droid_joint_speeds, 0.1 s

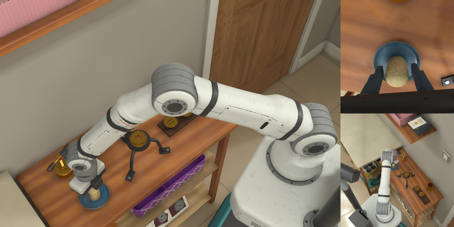R joints -36 58 85 0 37 36, 559 357 43, 0 0 -100, 0 -100 0, 52. Torso joints 528. Base. Camera 55 685 1221, 32 -49 -81, -84 -55 1

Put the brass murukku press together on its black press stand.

[0.00, 0.01, -0.01, 0.00, 0.00, 0.00, 0.56, 0.000, 0.000, 0.000, 0.00]
